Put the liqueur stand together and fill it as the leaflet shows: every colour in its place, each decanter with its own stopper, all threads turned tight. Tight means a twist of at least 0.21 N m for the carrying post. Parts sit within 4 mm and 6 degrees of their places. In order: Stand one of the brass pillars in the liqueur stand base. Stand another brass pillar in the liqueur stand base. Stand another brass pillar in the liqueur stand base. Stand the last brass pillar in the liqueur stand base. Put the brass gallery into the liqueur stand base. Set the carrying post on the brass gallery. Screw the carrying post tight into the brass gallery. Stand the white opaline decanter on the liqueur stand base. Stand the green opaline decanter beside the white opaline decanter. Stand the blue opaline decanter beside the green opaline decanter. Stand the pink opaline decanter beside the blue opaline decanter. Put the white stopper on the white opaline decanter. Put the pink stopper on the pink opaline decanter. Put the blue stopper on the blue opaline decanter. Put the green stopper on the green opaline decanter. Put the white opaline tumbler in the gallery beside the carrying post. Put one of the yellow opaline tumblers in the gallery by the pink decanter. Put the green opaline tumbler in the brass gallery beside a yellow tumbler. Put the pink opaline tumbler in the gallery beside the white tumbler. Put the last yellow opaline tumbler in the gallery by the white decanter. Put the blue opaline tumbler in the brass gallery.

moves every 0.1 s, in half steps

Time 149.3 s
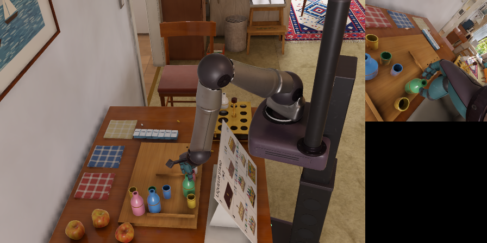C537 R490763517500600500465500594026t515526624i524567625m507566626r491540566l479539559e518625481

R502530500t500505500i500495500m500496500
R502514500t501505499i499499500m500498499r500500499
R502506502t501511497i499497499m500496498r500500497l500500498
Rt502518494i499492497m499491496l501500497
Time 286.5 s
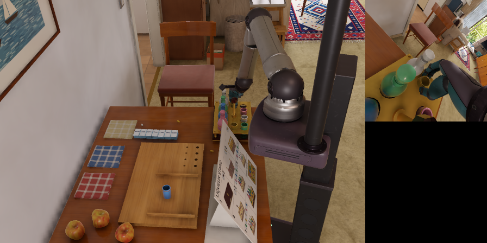C537 R549779659501600500482500598026t515526624i524568625m506566625r490543556l478542551e566643607

R500498498
Rt501511498i499495499m499495499
hold
hold
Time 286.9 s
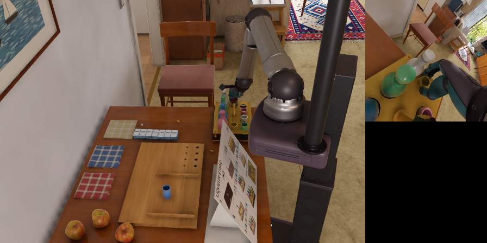C537 R549778659501600500482500598026t515526624i524568625m506566625r490543556l478542551e566643607

Ri499494499
hold
Rt501510498
R500498496t501505499i500497499m500498499
Rt500499500i500501500m500501500
R500494496t500498500i500503500m500503500
R500492496t500496500i500505500m500504500
R500474496t500489500i500511500m500512500r500499502l500499502
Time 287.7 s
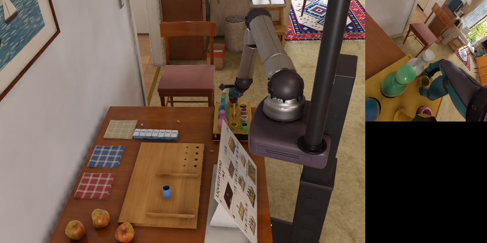C537 R549778659501600500482500598031t515524625i524571625m505569625r490543556l478542551e566642607

R500452496t500491500i500508500m500510500r500497504l500499503
R498422494r500498507l500499503
R497398488m501502500r500500504l501498505
R490382477500498502500r500500503l501499503
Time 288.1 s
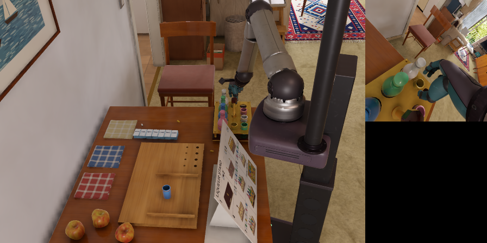C537 R549769659501600500482500598049t515515625i524579625m506579625r490540561l478541554e565632603

R483378463r500500502l500500503
R470388443500496500500l500500502
R458402422500494500500r500500502
R447428404500492500500r500500502
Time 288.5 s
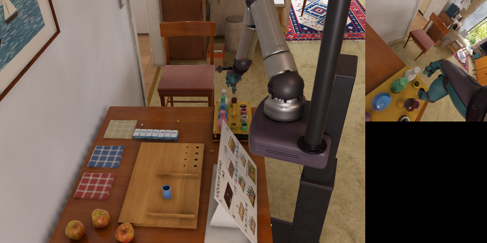C537 R544747650500600500480500598049t515515625i524579625m506579625r490541564l478540558e563614591

R442456391500492500500l501500501
R437480385498492500500
R435492383498492500500
R435496383500492500500l500499501
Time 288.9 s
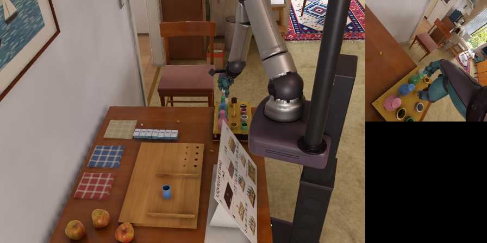C537 R533741631500600500475500597049t515515625i524579625m506579625r490541566l479540559e554606580

R435498381500492500500e440484449
R435500381500492500500e440488447
R435500381500492500500e442490445
R435500381500492500500
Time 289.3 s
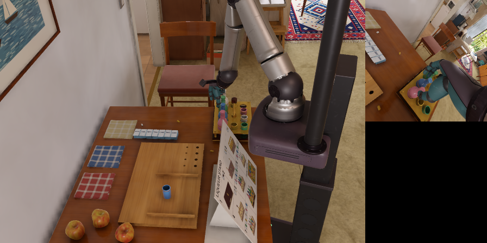C537 R521741610500600501470499596049t515515625i524579625m506579625r490541566l478539560e543604571

R435498381500492500500
R435498381498492500500
R435500381498492500500
R437500381500492500500
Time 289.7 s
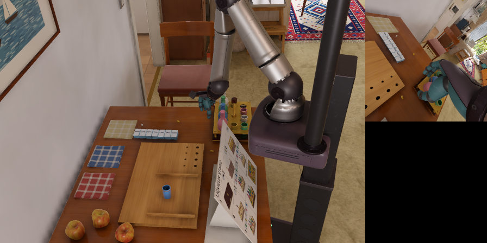C537 R509741589500600500466500594049t515515625i524579625m506579625r490541566l478539560e533602558

R437500383500492500500
R435500383500492500500e459502429
R435500383498492500500
R435500383500492500500
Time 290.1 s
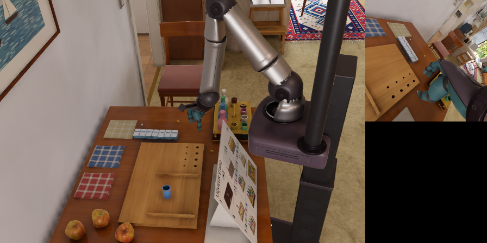C537 R499741571500600501462499593049t515515625i524579625m506579625r490541566l478539560e525603545

R437500383500492500500
R435502383500492500500
R437508381498490500500
R437514383498490500500
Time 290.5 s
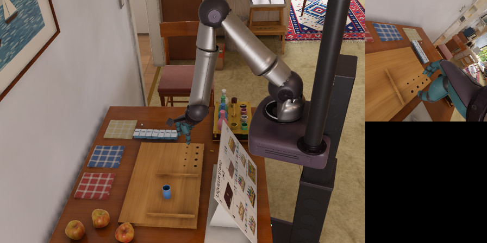C537 R486742547500600501457500590049t515515625i524579625m506579625r490541566l478539560e519605534

R437522387500492502500
R439534389500492502500
R442548393500492500500
R447566404498494500500
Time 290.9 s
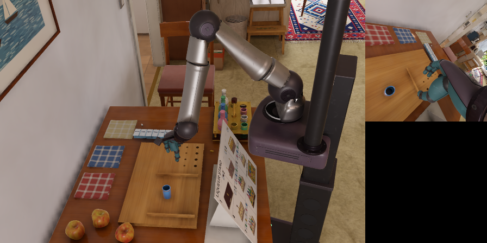C537 R476746530500600501453499588049t515515625i524579625m506579625r490541566l478539560e511613525

R454582416498494500500
R467592437
R477592458500496502500
R488580477
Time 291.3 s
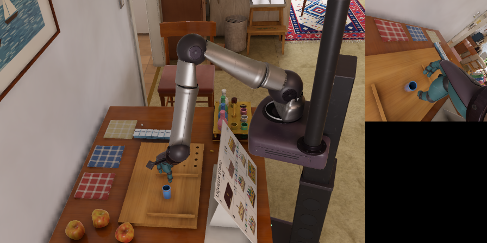C537 R468763515500600500450500587049t515515625i524579625m506579625r490541566l478539560e501628517

R495566490
R500544496
hold
hold
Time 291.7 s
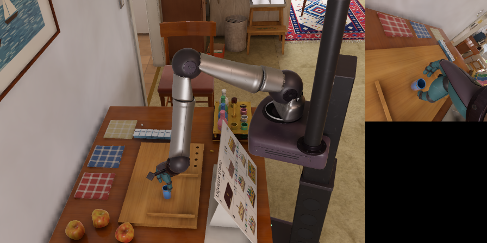C537 R467772513500600500449500586049t515515625i524579625m506579625r490541566l478539560e498637515

hold
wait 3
R504500504
hold
hold
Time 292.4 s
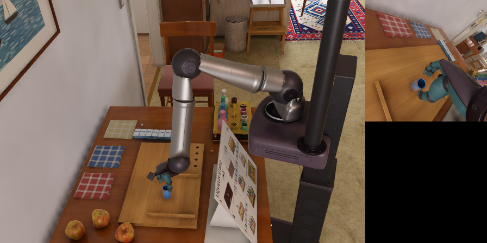C537 R467772514500600500449500586049t515515625i524579625m506579625r490541566l478539560e498637515

hold
R502502502t500501500i500499500m500499500
R502518502t500512500i500488500m500488500
R502536502
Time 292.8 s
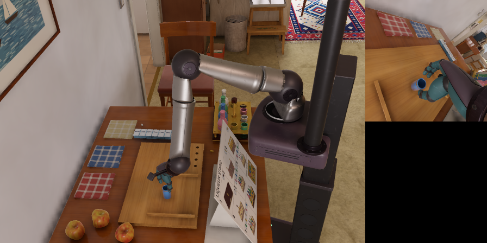C537 R467774514500600500449500586038t515520625i524573625m507573625r490541566l478539560e497638515

R504540500t500501500i499498500m500499500
R502530500t500506499i499498500m500498499r500500499l501500499
Rt501510498i499496499m500496499r500500497l501500497
R502504502t501514497i500493498m500492498
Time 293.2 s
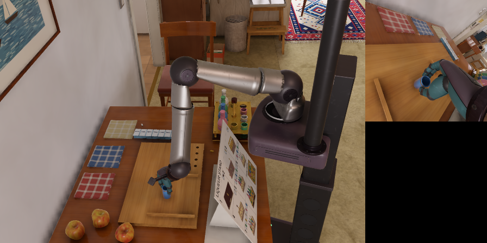C537 R467779514500600500449500586028t515526624i523569625m507568625r490540564l479539558e496643514

Rt501510498i500494499r500500497l501500497
Rt501510498r500500497l501501497
hold
Rr500500497l500500498
Rr500501497l500500498
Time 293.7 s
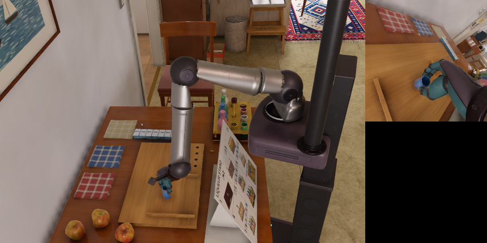C537 R467779514500600500449500586027t515526624i524569625m507568625r490540560l479539554e496643514

R502496502
R504476502
R504448504r500501498l500501498
R507414509
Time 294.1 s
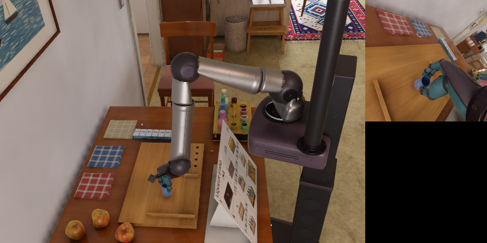C537 R467774514500600500449500586027t515526624i524569625m507568625r490542557l479540552e496640514

R513392517
R524382532r500501499l500501499
R532384547
R545394566500502500500
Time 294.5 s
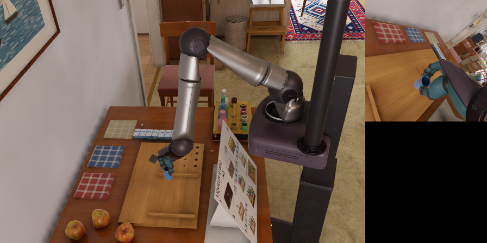C537 R470756519499600500449500586027t515526624i524569625m507568625r490542556l478541551e505622520

R554408580
R561426593
R566442602500502498500
R570458606
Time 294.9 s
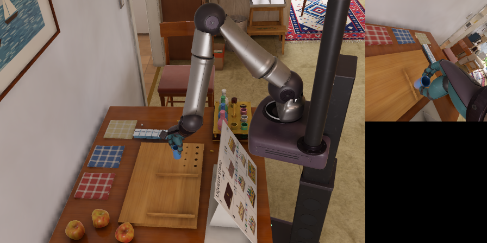C537 R481741536499600500450500587027t515526624i524569625m507568625r490543556l478541551e517607528

R574468610
R575480612500502500500
R577488614500504500500
R577494614
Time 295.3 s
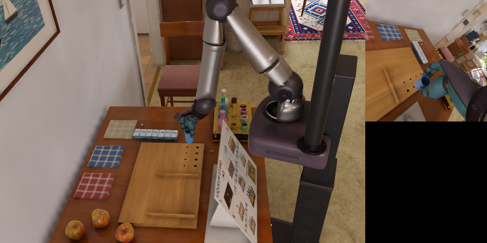C537 R492738553500600500451500587027t515526624i524569625m507568625r490543556l478541551e525601537

R575498612
R575498612500502500500
R575498612
R575498614502502500500
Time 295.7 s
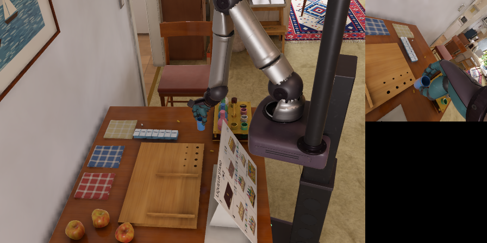C537 R505738573500600500453500588027t515526624i524569625m507568625r490543556l478541551e532599550

R577500612502502500500
R577500612e567502586
R575498612500502500500
R575498612
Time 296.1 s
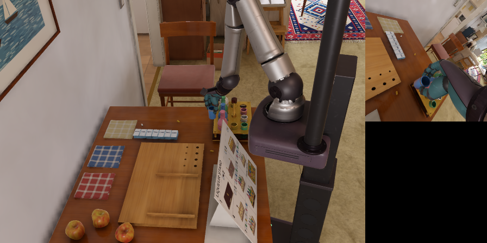C537 R518738593500600500453500588027t515526624i524569625m507568625r490543556l478541551e543599564

R575498612500502500500
R575498612
R575498612500504502500
R575498612
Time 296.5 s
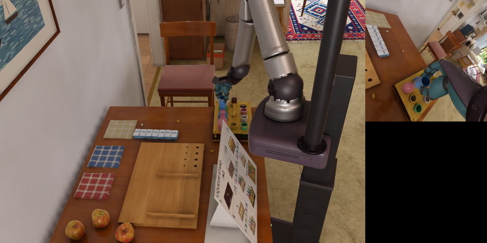C537 R531738613500600500454500589027t515526624i524569625m507568625r490543556l478541551e557600575

R575498612
R575498612502502500500
R575498612
R574502610
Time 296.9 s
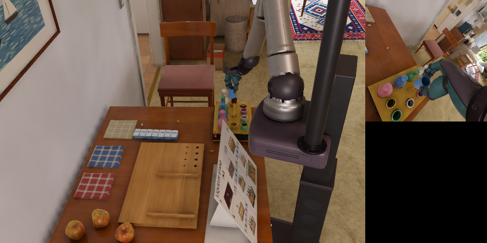C537 R545738635500600500456500590027t515526624i524569625m507568625r490543556l478541551e573604583

R574508610500502500500
R568530602
R561556591502502500500
R549586570502502500500
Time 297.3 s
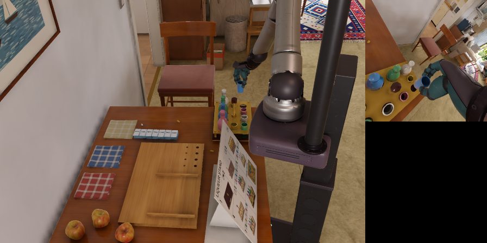C537 R557745653500600500457500590027t515526624i524569625m507568625r490543556l478541551e589613591

R534604549
R520606528
R511598513
R504578504
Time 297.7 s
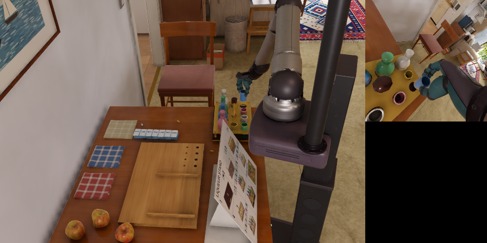C537 R561763659500600500457500590027t515526624i524569625m507568625r490543556l478541551e592629601

R502560500
R500534500
hold
R500502498i499494498m500496499
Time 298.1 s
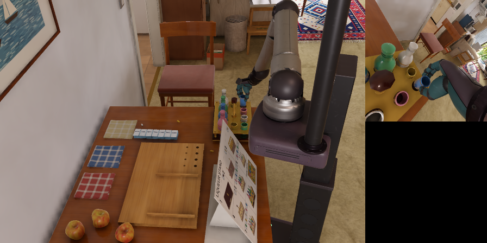C537 R561769659500600500457500590027t515526624i524569625m507568625r490543556l478541551e591636605

hold
hold
hold
hold
R498498496
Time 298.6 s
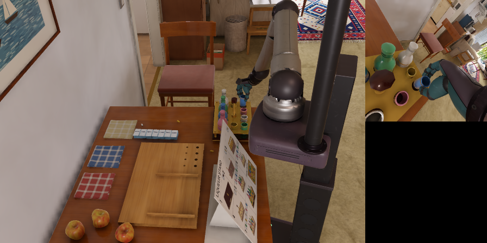C537 R561769659500600500457500590027t515526624i524568625m507568625r490543556l478541551e591636605

hold
hold
hold
R502498496
R504500494
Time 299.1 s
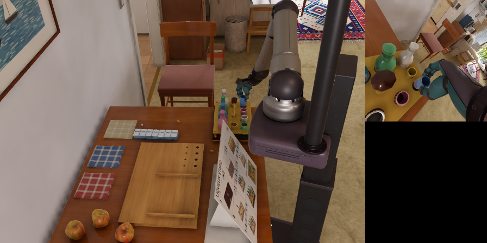C537 R561769659500600500457500590027t515526624i524568625m507568625r490543556l478541551e591636605

R504504494
R504506494
R502508496
R502508498
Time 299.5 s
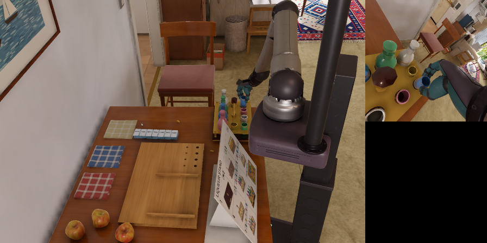C537 R561770658500600500457500590027t515526624i524568625m507568625r490543556l478541551e591637605

R500510498
R500510498t502511497i499495499
R500512498
R500510498
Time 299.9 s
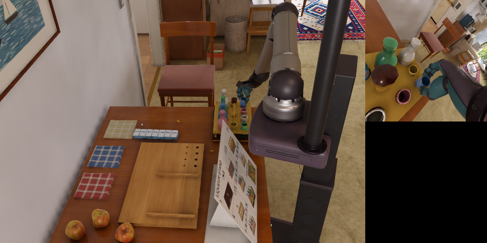C537 R561773658500600500457500590027t516527624i524569625m507568625r490543556l478541551e591639606

R500510498
R500510498
R500512498
R500512498
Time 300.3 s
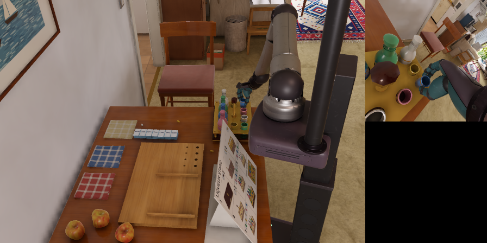C537 R561775658500600500457500590027t516527624i524569625m507568625r490543556l478541551e591641606

R500512498
R500510498
R500510498t500510498i499494499
R500510498
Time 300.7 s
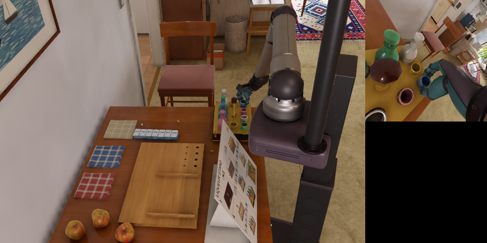C537 R561777658500600500457500590027t516527624i524569625m507568625r490543556l478541551e590643607

R500510498
R500510498
R500510498
hold
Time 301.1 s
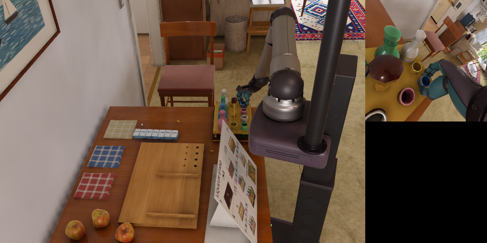C537 R561779658500600500457500590027t516527624i523569625m507568625r490543556l478541551e590644608

R500498498
hold
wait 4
R500498496t500509498i500495499
R500496496t500504500i500498500m500499500
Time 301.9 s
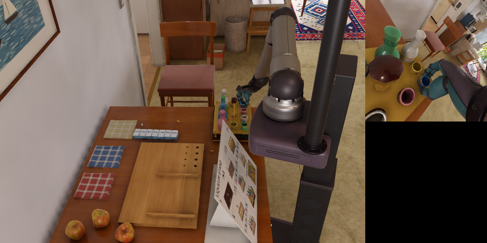C537 R561778658500600500457500590027t516527624i523569625m507568625r490543556l478541551e590644608

R500494496t500499500i500501500m500501500
R500486498t500497500i500503500m500503500
R500468498t500495500i500505500m500505500
R500446498t500490500i500509500m500509500r500499502l500500502
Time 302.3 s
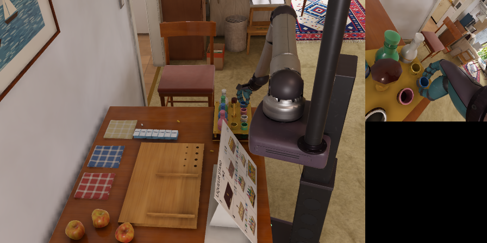C537 R561775658500600500457500590035t515522624i524573625m507572625r490543556l478541551e590642607

R500420498t500492500i500507500r500498506l500499503
R502400498i500504500l501498506
R506384496r500499503l500499503
R514378495m499500500r500500502
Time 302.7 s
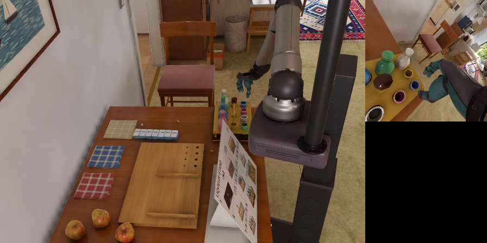C537 R562758658500600501457499590048t515516624i524578626m507578625r490540562l478540556e592629601

R525378492r500500502l500500502
R537384489
R560406481r500500502
R578432474r500500502l500500502
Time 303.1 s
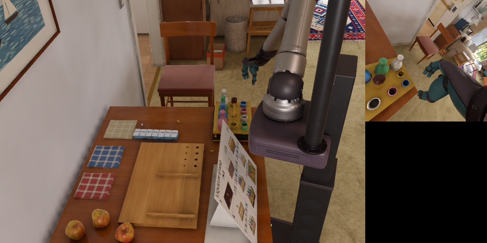C537 R569739656500600501457500590048t515515624i524578626m506578625r490540564l478540558e603615589

R586464473r500500502
R582484474
R568500479l501499501
R551508484
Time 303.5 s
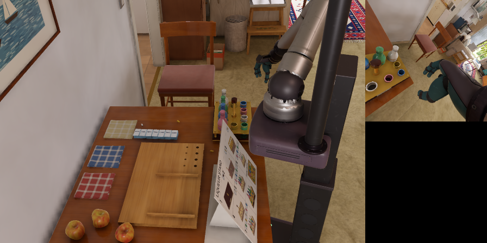C537 R583736652500600500457500590048t515515624i524578626m506578625r490540566l478539559e620615580

R531508490
hold
hold
hold
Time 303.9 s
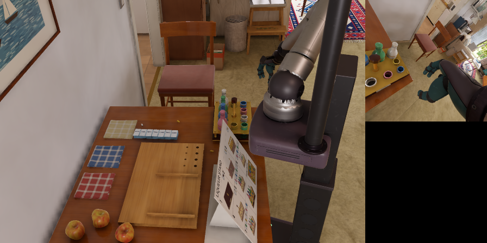C537 R586737651500600500457500590048t515515624i524578626m506578625r490540566l479539560e624617578

R498498498
hold
hold
hold
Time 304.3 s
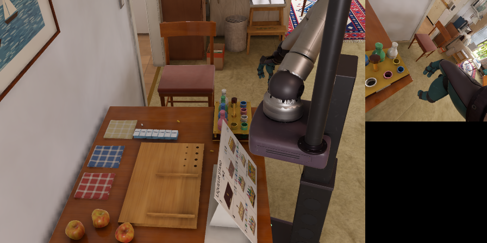C537 R586737651500600500457500590048t515515624i524578626m506578625r490540566l479539560e624617578

R498500498
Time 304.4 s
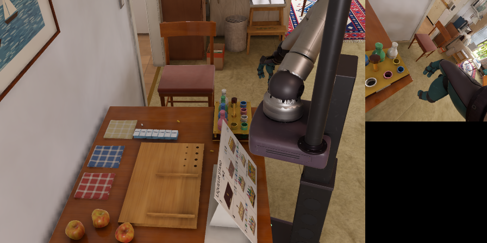C537 R586737651500600500457500590048t515515624i524578626m506578625r490540566l479539560e624617578

hold
hold
R498498498
hold
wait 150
done
